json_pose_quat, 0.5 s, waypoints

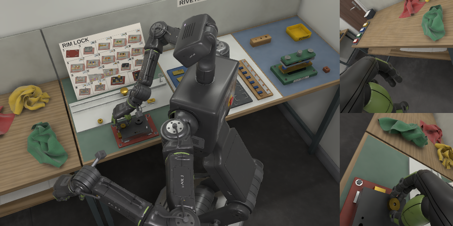R 398 11 871, 0 0 -100, 88 48 0, 16, tips 9 32 124, 24 63 125, 6 65 125, -9 40 60, -21 40 55. L 300 484 1101, 0 -1 -100, -100 0 0, 36, tips 15 -21 125, 24 -72 126, 6 -72 126, -10 -40 66, -22 -39 60. Base. Camera -233 861 2169, 27 -59 -76, -92 -39 -2
{"right": {"position": [0.398, 0.011, 0.871], "rotation": [0.002, -0.512, -0.859, -0.001], "gripper": 0.016, "thumb": [0.009, 0.032, 0.124], "index": [0.024, 0.063, 0.125], "middle": [0.006, 0.065, 0.125], "ring": [-0.009, 0.040, 0.060], "little": [-0.021, 0.040, 0.055]}, "left": {"position": [0.300, 0.484, 1.101], "rotation": [0.002, 0.707, -0.708, 0.004], "gripper": 0.036, "thumb": [0.015, -0.021, 0.125], "index": [0.024, -0.072, 0.126], "middle": [0.006, -0.072, 0.126], "ring": [-0.010, -0.040, 0.066], "little": [-0.022, -0.039, 0.060]}, "base": [0.000, 0.000, 0.000]}

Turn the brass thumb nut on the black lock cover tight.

{"right": {"position": [0.398, 0.012, 0.872], "rotation": [0.000, -0.589, -0.808, 0.002], "gripper": 0.001, "thumb": [0.022, 0.055, 0.115], "index": [0.022, 0.054, 0.122], "middle": [0.006, 0.056, 0.121], "ring": [-0.010, 0.041, 0.056], "little": [-0.021, 0.042, 0.051]}, "left": {"position": [0.300, 0.485, 1.101], "ring": [-0.010, -0.040, 0.065], "little": [-0.021, -0.039, 0.059]}}
